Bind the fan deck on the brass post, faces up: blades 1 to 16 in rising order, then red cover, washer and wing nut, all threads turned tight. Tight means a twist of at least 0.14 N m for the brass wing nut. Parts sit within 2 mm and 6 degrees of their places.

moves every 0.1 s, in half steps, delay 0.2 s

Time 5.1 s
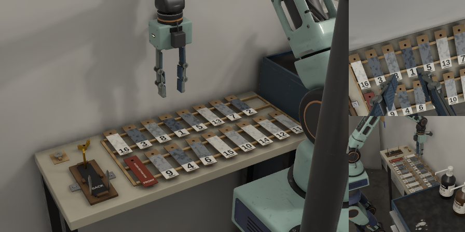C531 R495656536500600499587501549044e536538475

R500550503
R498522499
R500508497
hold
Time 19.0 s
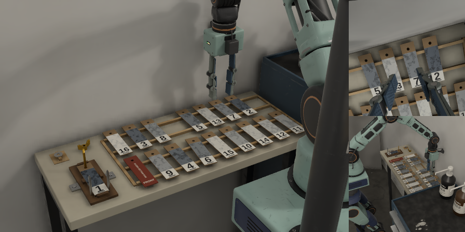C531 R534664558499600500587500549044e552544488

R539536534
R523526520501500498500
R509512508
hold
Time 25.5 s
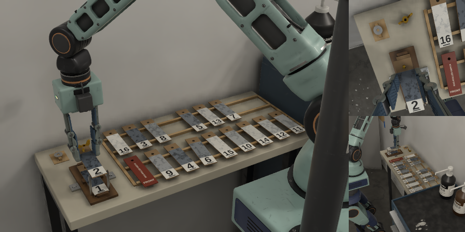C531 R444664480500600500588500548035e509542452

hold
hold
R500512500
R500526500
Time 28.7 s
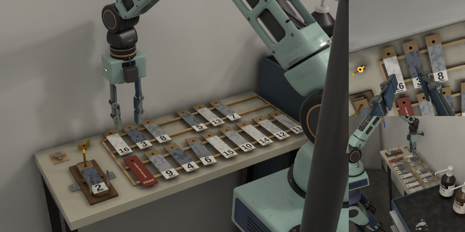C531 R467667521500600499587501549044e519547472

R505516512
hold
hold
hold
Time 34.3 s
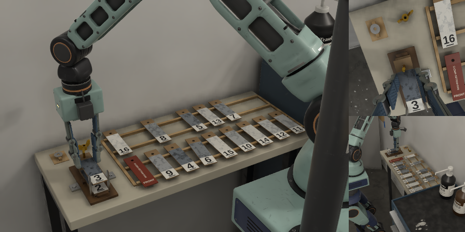C531 R444670480500600500588500548035e506546452

R500514500
hold
hold
hold
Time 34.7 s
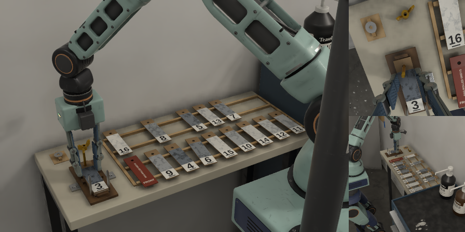C531 R444675480500600500588500548035e505547453

hold
R500502500500498500510
R500502500500498500509
hold
hold
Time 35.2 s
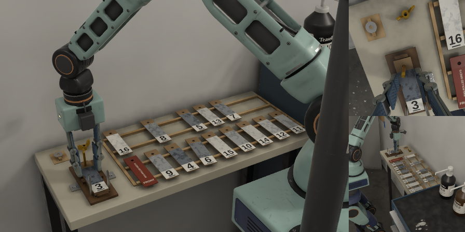C531 R444675480500600501587500549043e505547453

R500488500
R500472500
R504448501
R515426505
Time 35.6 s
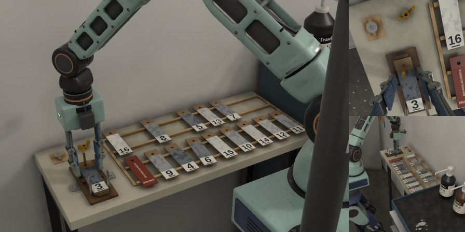C531 R444672480500600501587500549044e506546452

R536432513
R567460524
R587488531498500499500
R595502534
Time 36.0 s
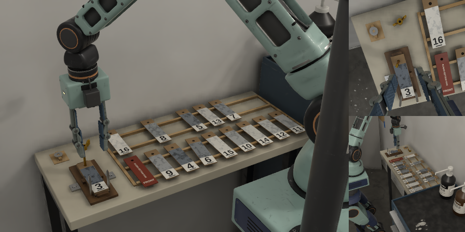C531 R452660483500600501587500549044e515537451

R596510536
R596512536
R595512534
R593516533
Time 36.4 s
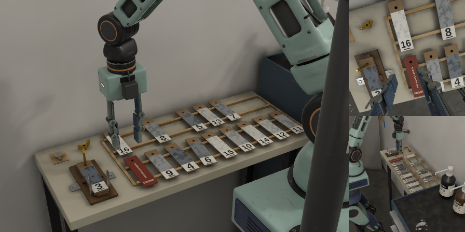C531 R473661491500600500587500549044e526531454

R590526533
R583536530
R564538524
R541534514
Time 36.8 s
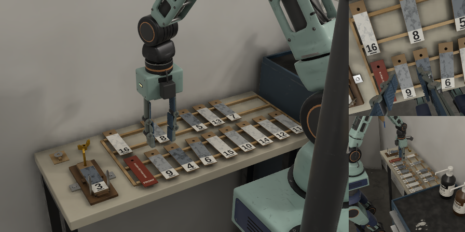C531 R493666498500600500587500548044e533529458

R523524507
R509512502
hold
hold
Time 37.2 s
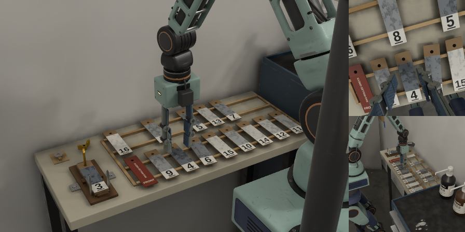C531 R499672500500600500587500548044e534530461

hold
R501510498
R501520498
R501524498
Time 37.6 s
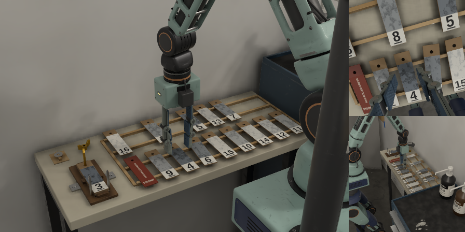C531 R499672500500600501587500548044e533531462

R501522498
R501514498
R500504500
hold
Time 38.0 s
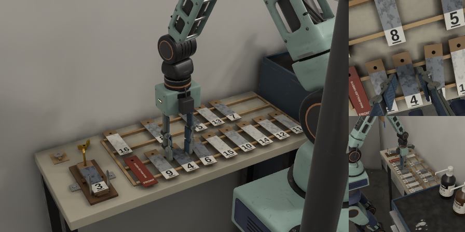C531 R499677500500600500587500548044e531533464

hold
R500500500500500500482
hold
hold
hold
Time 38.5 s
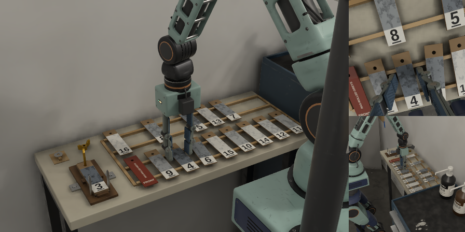C531 R499677500500600501587500548036e531533464

hold
hold
R498490499
R497470500
R484448494
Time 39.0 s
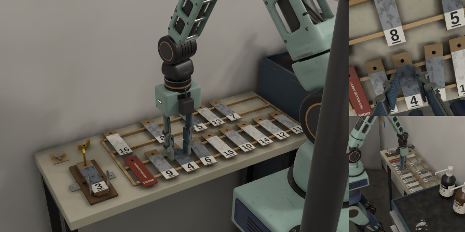C531 R499677500500600501587500548035e531533463

R461434484
R434440475
R411458468
R401478465
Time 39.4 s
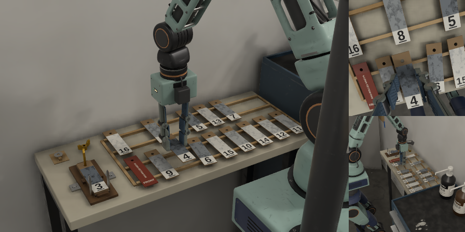C531 R493665497500600501588500548035e533528456

R395484462
R397486461499502502500
R401488459
R402494457
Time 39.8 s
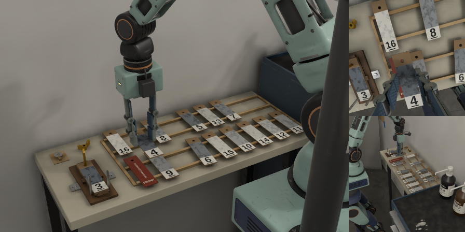C531 R472660489501600500588499548035e524531452

R408500457
R425504464
R447510475
R474510488
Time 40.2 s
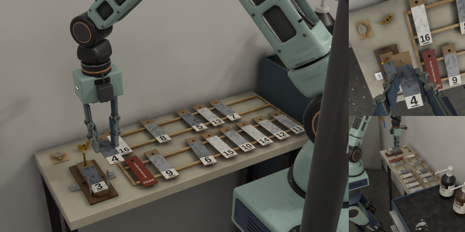C531 R451659480501600500588500548035e514537449

R491504495
hold
hold
hold
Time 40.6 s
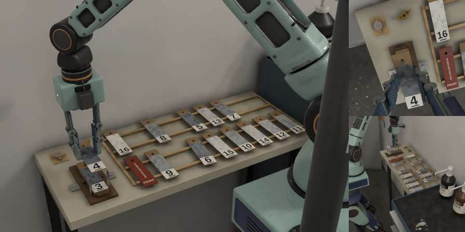C531 R446660477500600500588500548035e511539449

R500502500
R499504502
R499508502
R502510501
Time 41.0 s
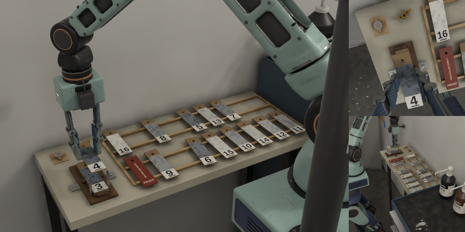C531 R446661478500600500588500548035e511539449

R500510500
R500512500
R500512500
R500512500
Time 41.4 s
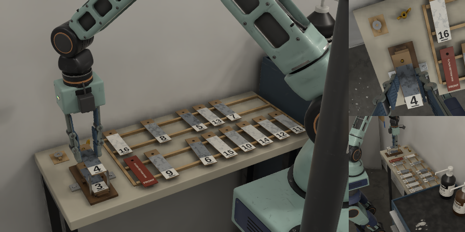C531 R446663478500600500588500548035e510540450

R500510500
R500508500
hold
hold
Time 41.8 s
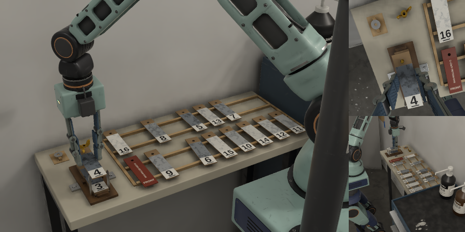C531 R446665478500600500588500548035e509541450

hold
R500510500
R500522500
R500532500
R500534500
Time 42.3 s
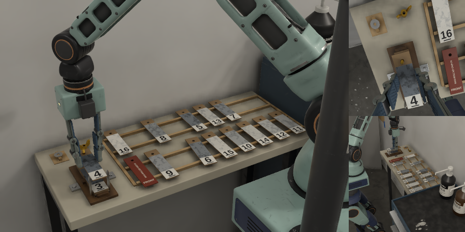C531 R446667478500600500588500548035e509542451

R500532500
R500524500
R500512500
R500504500
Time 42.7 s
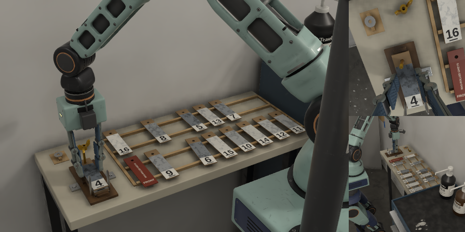C531 R446674478500600500588500548035e506545452

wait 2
R500502500500498500510
R500502500500498500509
R500502500500500500500
hold
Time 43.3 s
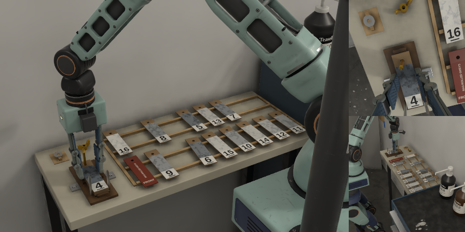C531 R446674478500600500587500548038e506546452

R500488500
R500466500
R505442507
R517424517
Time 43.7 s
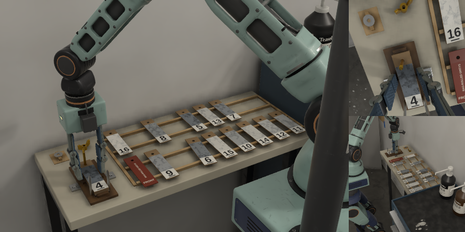C531 R446673478500600500588500548044e507544451

R537432540
R557464563
R571492580
R575506584
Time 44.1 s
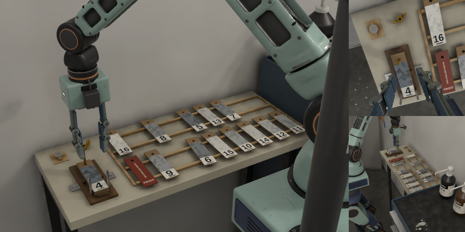C531 R451659484500600500588500548044e516537452

R575508581
R575508584
R574506583
R575508584
